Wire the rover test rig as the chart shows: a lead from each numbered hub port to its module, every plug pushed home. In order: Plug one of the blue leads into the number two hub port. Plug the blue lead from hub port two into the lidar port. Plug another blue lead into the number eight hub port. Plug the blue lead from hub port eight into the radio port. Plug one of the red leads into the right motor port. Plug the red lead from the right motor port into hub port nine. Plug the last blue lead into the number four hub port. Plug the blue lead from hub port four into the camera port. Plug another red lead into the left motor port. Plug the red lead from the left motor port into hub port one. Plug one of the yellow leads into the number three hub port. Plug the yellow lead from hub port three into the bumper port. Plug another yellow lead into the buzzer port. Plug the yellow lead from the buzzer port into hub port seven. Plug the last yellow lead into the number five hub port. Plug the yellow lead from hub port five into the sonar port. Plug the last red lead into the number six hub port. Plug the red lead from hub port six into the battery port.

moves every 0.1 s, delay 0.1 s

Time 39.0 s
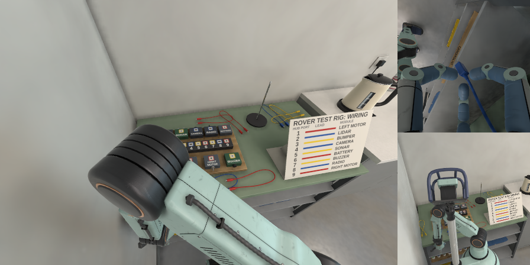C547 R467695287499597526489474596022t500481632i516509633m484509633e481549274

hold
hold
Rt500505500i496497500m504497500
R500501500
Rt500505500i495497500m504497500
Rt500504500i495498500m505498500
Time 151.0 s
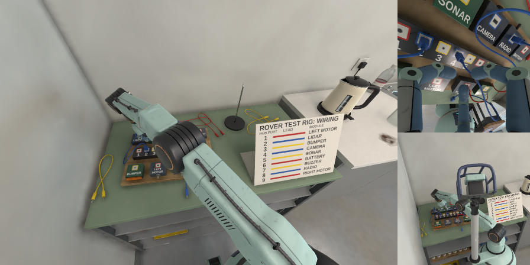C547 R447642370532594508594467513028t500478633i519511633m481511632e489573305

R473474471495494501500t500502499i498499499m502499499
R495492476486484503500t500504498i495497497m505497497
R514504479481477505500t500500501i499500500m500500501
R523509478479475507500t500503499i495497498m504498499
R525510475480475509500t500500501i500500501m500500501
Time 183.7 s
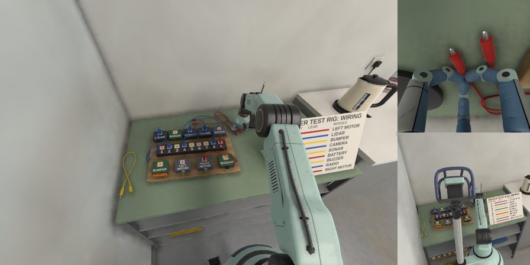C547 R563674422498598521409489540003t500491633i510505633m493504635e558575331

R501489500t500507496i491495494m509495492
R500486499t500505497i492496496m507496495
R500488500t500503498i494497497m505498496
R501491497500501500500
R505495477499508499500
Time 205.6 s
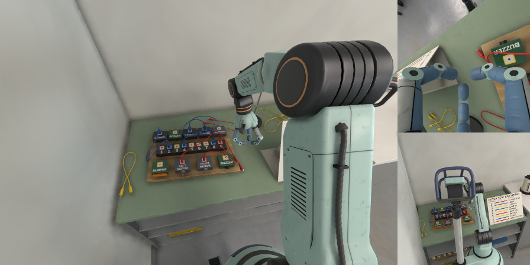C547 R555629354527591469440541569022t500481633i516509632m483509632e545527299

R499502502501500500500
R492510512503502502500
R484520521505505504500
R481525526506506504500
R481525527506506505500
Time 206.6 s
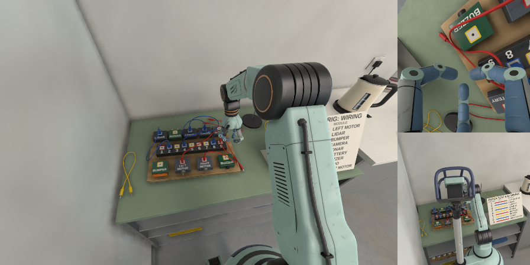C547 R542646371514597479447525581022t500481633i516509632m483509632e543539311

hold
hold
R501512498
R501525496
R502529495500501500500
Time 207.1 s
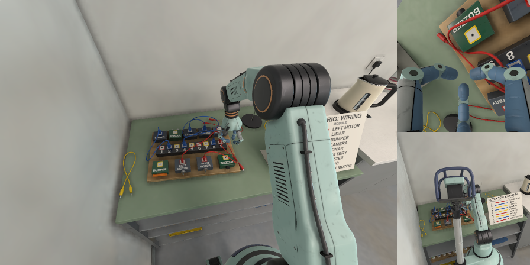C547 R542651370513597479447525581022t500481633i516509632m483509632e542540312

R502528495
R502528495501500500500
R501526495
R501516497
hold
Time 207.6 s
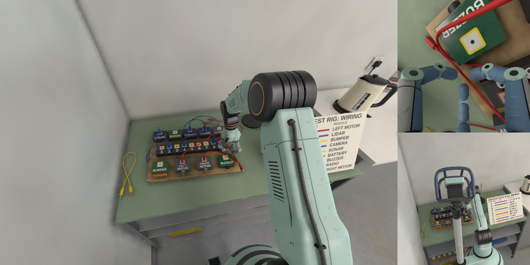C547 R543664368513597480447524581022t500481633i516509632m483509632e542545316

hold
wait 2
Ri497498501m503498501
hold
Ri497498501m503498501
Ri496498501m504498501
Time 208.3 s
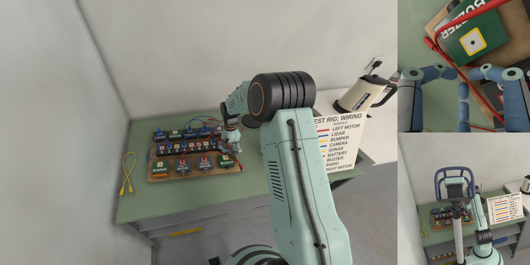C547 R543664368513597480447524581019t500481633i514508633m486508633e542545316

hold
Ri496498501m504498501
Ri496498501m504498501
hold
Ri496498501m504498501
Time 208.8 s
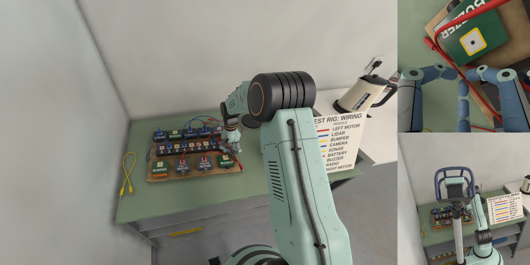C547 R543664368513597480447524581012t500481633i510506635m490506635e542545316

hold
Ri496498501m504498501
hold
Ri496498500m504498500
Ri496498500m504498500
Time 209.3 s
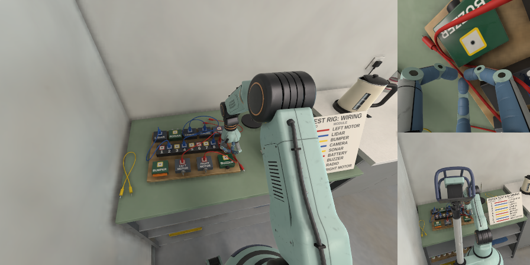C547 R543664368513597480447524581009t500481633i508504638m491504638e542545316

Ri496499500m504499500
Ri496499500m504499500
Ri495499499m505499499
hold
Ri494498498m506498498
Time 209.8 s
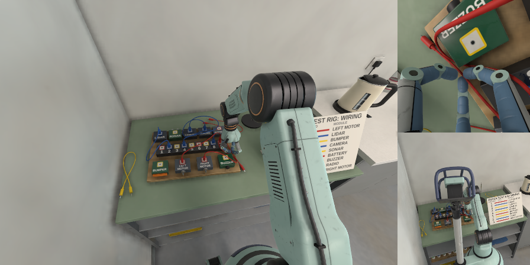C547 R543664368513597480447524581008t500481633i508503640m492503640e542545316

R505497501500499500500
R512493501500497500500i494498497m506498497
R521492499500494501500i493498497m507498497
R529494496500491500500
R531498489500489500500
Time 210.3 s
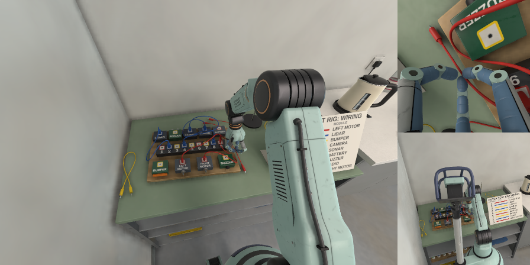C547 R552661368515597481440524576008t500481633i508502641m492502641e546542314

R529502482500489500500i492498496m508498496
R521506478500489500500
R511510476499490500500
R504508482500494499500
R501503492500498499500
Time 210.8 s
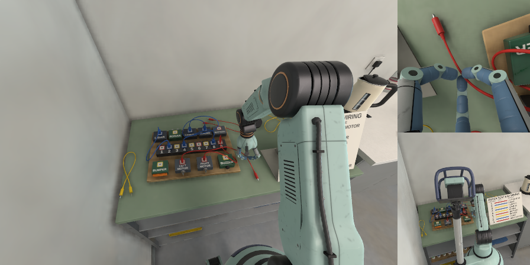C547 R562665357518597485427523564007t500481633i507501641m492501641e550537310

hold
R500500501
hold
hold
hold
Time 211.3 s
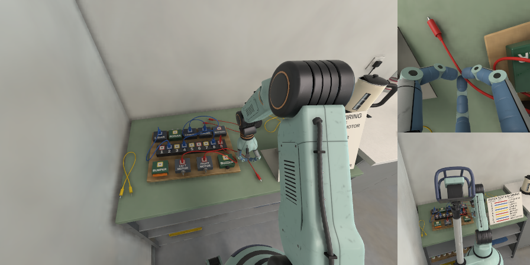C547 R562665357518597484427524564007t500481633i507501641m492501641e550537310

R500501500t500505500i496501494m504501494
R500502500t500501500i511510490m490510490
R500502500t500499500i512512488m488512488
Ri513511489m487512489
R500499500i506504498m494504498
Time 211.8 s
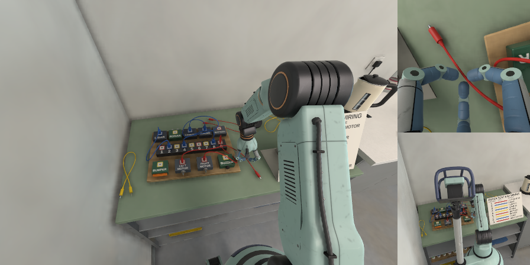C547 R562665357518597484427524564023t500481633i517511629m483511629e550538311

R500496500i500499503m500499503
R500486500
R501479498499502500500i497498503m503498503
R507486490493512496500
R514499482487524491500m501499501
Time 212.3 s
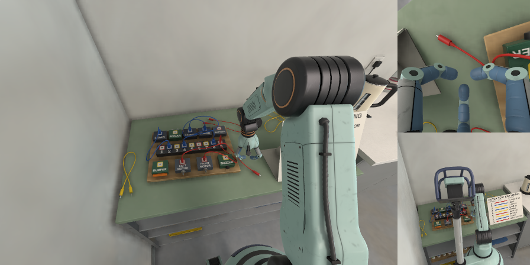C547 R562659356518597482429526566024t500481633i517510632m483510632e550535308

R518506478483531488500
R517506479483529488500
R510503487490517492500
R503501495496506497500
R500500499
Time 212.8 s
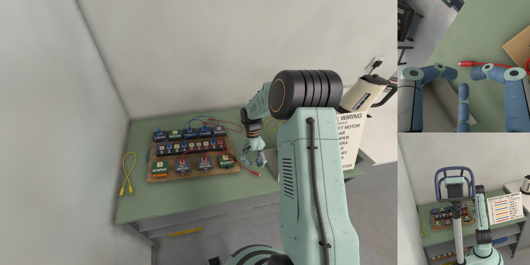C547 R570661345520585451469552579022t500481633i516510632m484510633e553544316

R500501500500500500500
R500500500500498500500
R496496497501487501500
R492492495502476502500
R489492496502470501500
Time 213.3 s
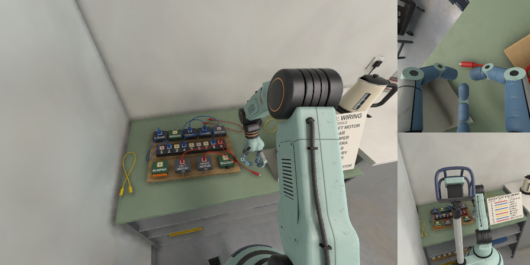C547 R568659344527586457454551573022t500481633i516510632m484510633e550541313

R488497499501469500500
R487504503499469499500
R487509506498471498500
R491507505499482498500
hold
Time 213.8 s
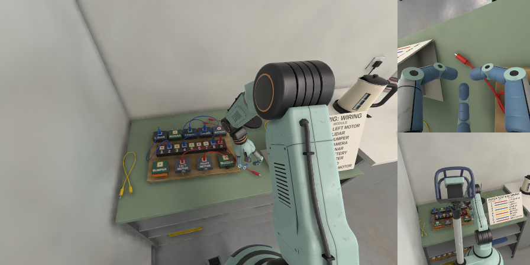C547 R563661346546585474425553541022t500481633i516510632m484510633e542538310

hold
hold
hold
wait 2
R500499499
hold
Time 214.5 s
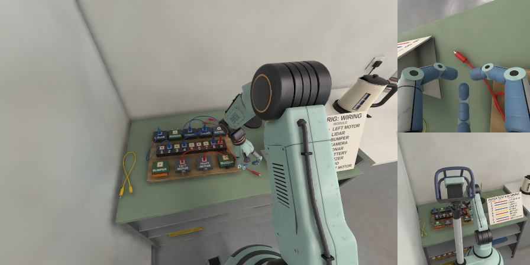C547 R563661346547585475425553540022t500481633i516510632m484510633e541538310

hold
hold
R506509497500499500500
R512518493
R514521492500499500500
R513520493
